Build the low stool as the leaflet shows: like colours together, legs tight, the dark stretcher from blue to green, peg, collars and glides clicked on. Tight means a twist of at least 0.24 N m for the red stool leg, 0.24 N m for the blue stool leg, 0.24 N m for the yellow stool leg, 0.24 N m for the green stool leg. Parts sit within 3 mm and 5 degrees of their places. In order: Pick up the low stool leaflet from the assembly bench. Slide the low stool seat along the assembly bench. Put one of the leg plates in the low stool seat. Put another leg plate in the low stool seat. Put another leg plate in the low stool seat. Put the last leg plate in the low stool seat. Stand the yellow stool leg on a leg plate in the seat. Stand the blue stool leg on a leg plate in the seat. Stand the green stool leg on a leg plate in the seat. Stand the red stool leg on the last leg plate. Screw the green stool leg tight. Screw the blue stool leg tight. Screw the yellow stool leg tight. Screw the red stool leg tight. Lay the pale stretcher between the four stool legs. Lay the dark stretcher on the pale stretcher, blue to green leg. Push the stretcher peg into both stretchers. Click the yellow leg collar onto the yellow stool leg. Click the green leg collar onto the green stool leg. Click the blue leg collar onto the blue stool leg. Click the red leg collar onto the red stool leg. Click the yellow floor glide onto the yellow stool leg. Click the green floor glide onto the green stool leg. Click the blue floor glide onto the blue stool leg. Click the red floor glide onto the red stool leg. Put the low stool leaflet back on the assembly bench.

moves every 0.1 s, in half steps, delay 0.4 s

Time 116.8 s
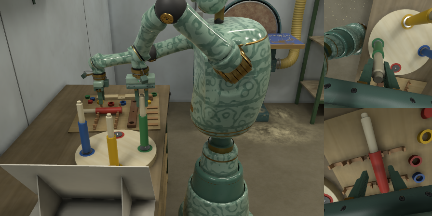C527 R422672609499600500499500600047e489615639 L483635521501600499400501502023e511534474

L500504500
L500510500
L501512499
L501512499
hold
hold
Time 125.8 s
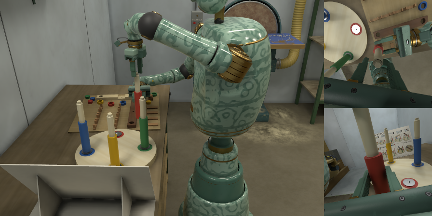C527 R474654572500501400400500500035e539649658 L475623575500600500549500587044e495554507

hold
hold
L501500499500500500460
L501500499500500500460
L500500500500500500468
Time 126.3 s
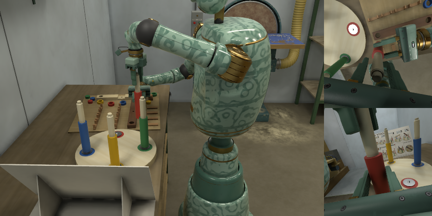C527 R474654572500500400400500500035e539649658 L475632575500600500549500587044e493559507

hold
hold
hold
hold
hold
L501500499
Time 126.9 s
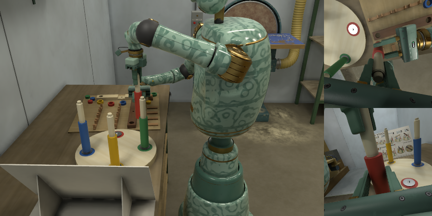C527 R474654572500500400400500500035e539649658 L475632575500600500549500587023e493559508

hold
hold
R501498501500500500540
R501498501500500500540
R500498500500500500540
R501498499500500500540
R501498499500500500539
R501500501
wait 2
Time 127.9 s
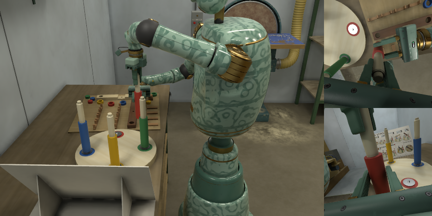C527 R474654572500501400400500500053e539649658 L475632575500600500549500587023e493559507

R501500510 L496498496500492500500
R501500530 L490500490500478500500
R501498547 L482500481501454501500
R502498551 L472502471501430501500
R501498541506500500468 L466502463500412500500
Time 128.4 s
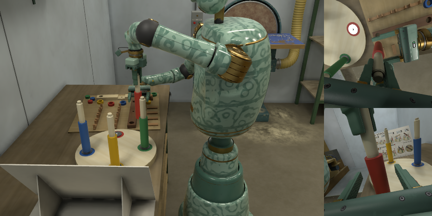C527 R474654572501501400400500499076e539649658 L475632575500600500549500587023e493559507

R501496527517500500500 L462502459500404500500e502490482
R504490524537500500500 L459502459499402501500e496504476
R504484533561500499500 L458504460499400501500e492514474
R504478544576498501500 L458504457500398503500e495506477
R507478550582498501500e453394555 L459504459500400503500
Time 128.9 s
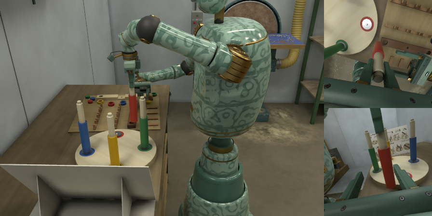C527 R474654584500504400400500500055e542645664 L467633567501600500490500599023e494556505

R508476557586500499500e447408532 L461502460500402503500
R506472561586500499500 L462500461499406501500
R506468564586500499500 L468500467500420500500
R506466564583500499500 L479502476501446501500
R505458568575500499500 L489500486500468503500
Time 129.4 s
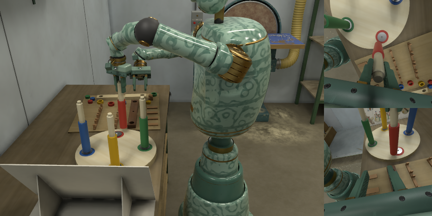C527 R476649594501563423400500499044e534623680 L456634556500600500413500549023e493556499

R505450568559500501500 L497498494
R508452559538498499500 L500496500500498500500
R507462544518498496500
R505474526
hold
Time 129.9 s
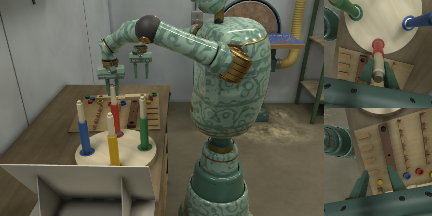C527 R477641611500598481400500500044e517604679 L449635550500600500400500496023e494554499

R503498500
R501500499
hold
L500502503
R501500499501500501500 L499510507
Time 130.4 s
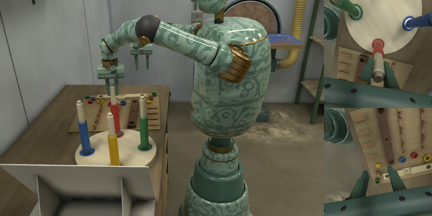C527 R478632621500600499400500500044e516595681 L449635550500600500400500495023e494554499

L500516508e494516503
L501516504e492520494
L503510500e493514496
L501504499500500500500e497506497
R501498501
hold
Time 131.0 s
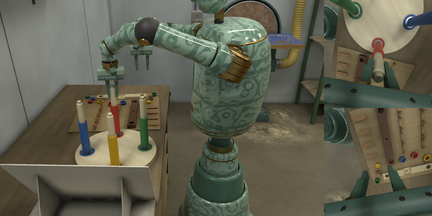C527 R478632621500600500400500500044e516595680 L449638551500600500400500495023e493556500

hold
R500500500500456500500 L501502501500546500500
R500500500500412500500 L501502501500592500500
R500500500500398500500e497526494 L501502501500608500500
R501500501499396501500 L501502501500610500500
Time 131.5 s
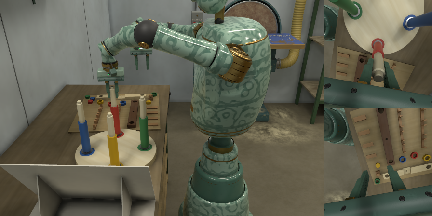C527 R478632621500600500400500500044e516595680 L449638551500600500400500495023e492558499

R501500501499396501500e501510499 L500502503500610497500
R501500499500396500500e499496501 L500504503500610497500
R500498500500396500500e499496501 L501504504500612497500
R499500501500396500500e499500499 L500504506500610497500
R500500503499398501500e500500497 L500504506500610497500
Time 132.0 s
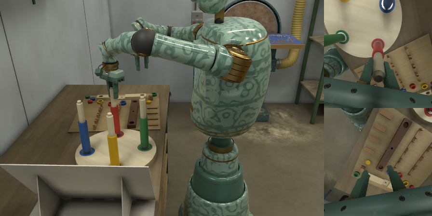C527 R478632621500600499432499426044e515600679 L449638550499600500431500572023e490564494

R500500503499398501500e503498503 L500504506500610497500
R500500503499396501500e501498501 L501504507500610497500
R499500501500396500500 L501504507500610497500
R499500501500396500500e499504499 L503504509499612499500
R500502503499398501500e501496501 L503504509499610499500
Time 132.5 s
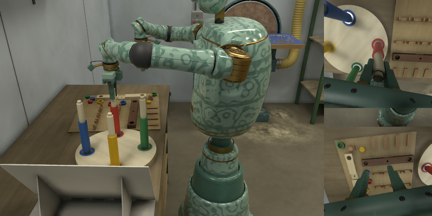C527 R478632621500600499516499401044e515599679 L449638550499600501518500598023e488573490

R501500504499396501500 L504504510499612499500
R503500503500404500500 L504502510500610497500
R501500501500440500500 L504502510500610497500
L506502509501612499500
L507502510500610497500
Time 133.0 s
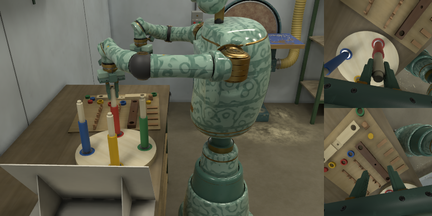C527 R478632621500600499595499468044e515600679 L448638550500600501597500525023e487582489

L507502510500610497500
L508502509500612497500
L508502506500612497500
L508502506500612497500
L508502506500610497500
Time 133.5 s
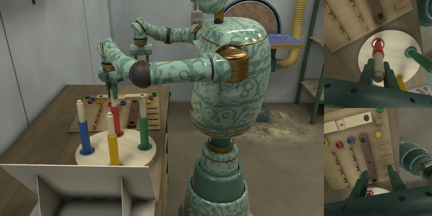C527 R478632621501600500600499504044e515602679 L448638550500600500571500429023e487590490

L508502503499610496500
L508502503499612496500
L508502503499612499500
L507502501499604499500
L507498501499564499500
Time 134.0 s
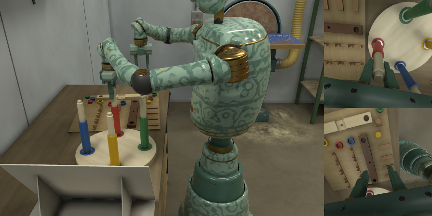C527 R478632621501600499600499504044e515602679 L448638551500600500475500403023e488598492

L506494500499524499500
L506492500
R503498500
hold
hold
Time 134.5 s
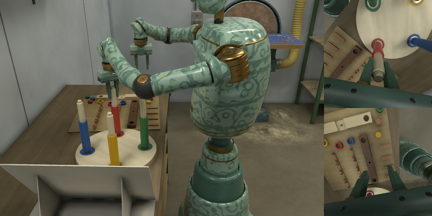C527 R478632621501600499600499504044e515602679 L448638551500600500413500451023e489604494

hold
hold
R504498499
L503492500500500500500
hold
hold
L503492500500500500521
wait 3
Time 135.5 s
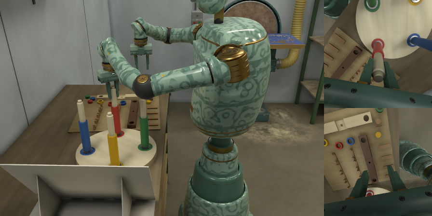C527 R478632621501600499600499504044e515602679 L448638551500600500412500452023e489604495

L501488499
L503466500
L500440500
L500422500e490426498
L500428497500490500500
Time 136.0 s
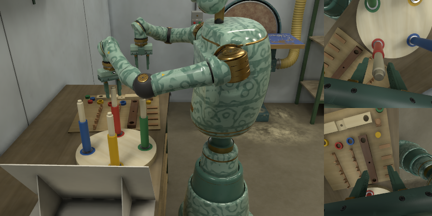C527 R478632621501600499600499504044e515602679 L449637551500600500412500452044e489603495

L497448491500472500500
R502498490500498500500 L493470487500448500500
R504496473500494500500 L489484480500420500500
R506492446500488500500 L488492476500402500500
R506486415500480500500 L488496473500396500500
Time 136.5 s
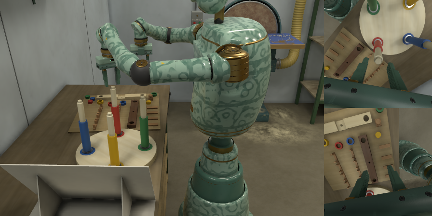C527 R478632621501600499600499504044e515602679 L449622551500600500414500449044e487589494

R510482393500476500500e424478434 L486498472500392503500e500478480
R512482384499476501500 L486500472500390503500
R512482381499474501500e425474409 L488500473500390500500
R512482381499472499500e430472400 L488500476500392500500
R512482381497474500500 L486500474499392501500
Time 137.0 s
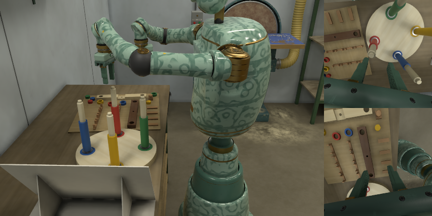C527 R479630610501600500599499513044e506601672 L446618546501600500473500404044e487579489

R511482380499474501500 L488498473499392501500
R512482378499474501500 L489498474500392503500
R512482378497472500500 L488498473500390503500
R512482378497472500500 L488498473500390500500
R511482380497474500500 L488498476500392500500
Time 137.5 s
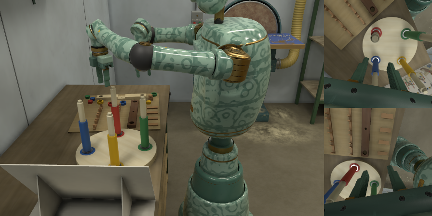C527 R482626578501600500593499537044e486594646 L442618538501600500570500428044e489572484

R511486383497474500500e504504381 L486498474499392501500
R511492388499476501500 L486500474500392503500
R511496405497478503500 L488500476501390501500e508472500
R508498434496484501500 L488498473500392500500e507480501
R503498463497492500500 L488498476499392501500e500498497
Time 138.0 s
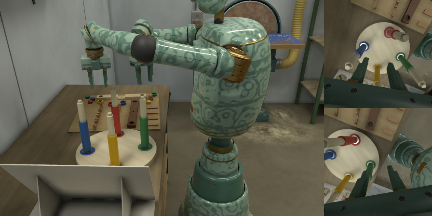C527 R485621545501600501580499559044e479589613 L438618531500600500597500524044e491565482

R500500486 L486500477499392501500e500508492
L488498476500392503500e499506490
L489500474501390501500e499502493
L489500474501390501500e499504493
L488500476499392501500e499508496
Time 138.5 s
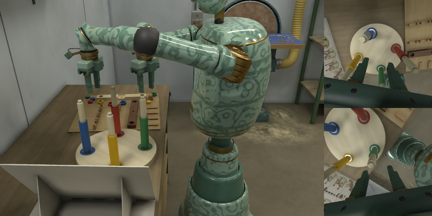C527 R487620523500600501569499572044e483590591 L434618524500600500528500596044e492561481

L486500474499392501500e499508496
L488498476500392500500e500506497
L489498474501394501500e499498499
L488500476499398501500
L490498482499416501500
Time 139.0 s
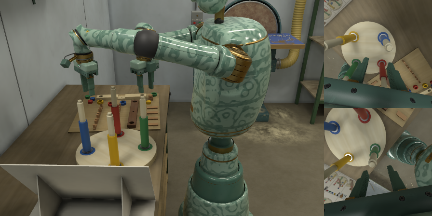C527 R487620523500600500569500572044e483590591 L430618517500600500431500572044e492562480

L493498487499440501500
L497498491499466501500
hold
L501500499500498500500
hold
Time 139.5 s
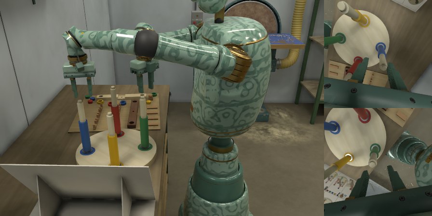C527 R487620523500600500569500572044e483590591 L427618511500600500400500492044e492562480

hold
L501498501
hold
R500498500 L503498503
hold
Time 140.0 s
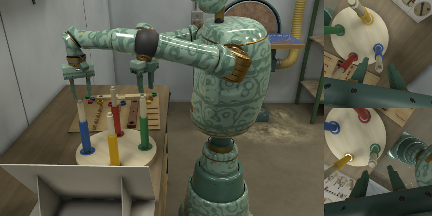C527 R487620523500600500569500572044e483590591 L426618510500600500404500471044e492561480

hold
L500498500
hold
B500501499
B501508489
B503518472
B504526460
B504528459
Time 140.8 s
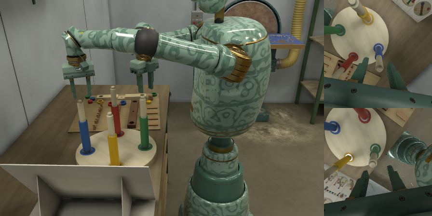C527 R487620523500600500569500572044e483590591 L426618510500600500404500471044e492561481

B503521468
hold
hold
hold
hold
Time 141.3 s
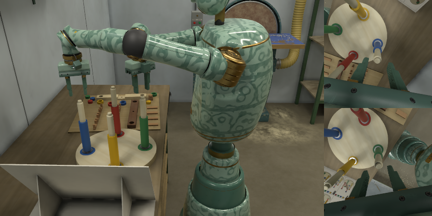C527 R482620521500600500577500563044e487590590 L421618516500600500402500482044e484561479

hold
hold
hold
hold
hold
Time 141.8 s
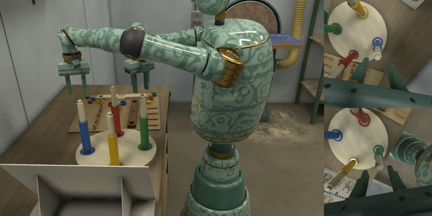C527 R482620522500600500578500562044e487590590 L420618517500600500401500483044e481561480

R501502499 L501504499
R507512499 L503528500
R513528502 L504552501
R510548502 L503560500
R503562500 L501558499
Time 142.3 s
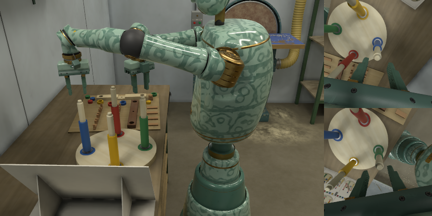C527 R482620522500600500578500562044e487590590 L420618517500600500401500483044e482561479

R501562499 L501550499
R503554500 L503542500
R503536500 L501530501
R501522501 L500520500
R500510500 L500508500
